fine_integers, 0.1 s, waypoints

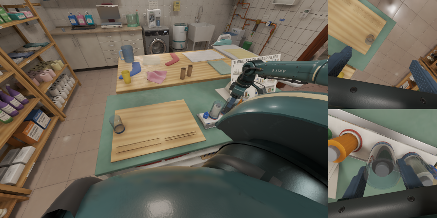R 265 -634 132, 1 0 -100, -22 97 0, 57. L 416 29 569, 0 0 -100, 0 100 0, 110. Base. Head -34 46. Camera 97 -45 564, 57 -39 -72, -57 -82 0
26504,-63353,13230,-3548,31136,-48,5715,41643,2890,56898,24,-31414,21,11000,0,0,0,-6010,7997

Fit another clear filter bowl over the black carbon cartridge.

26213,-63429,13196,-3334,31165,134,4601,41580,2853,56848,27,-31422,18,11000,-13,-38,-6,-5982,7970
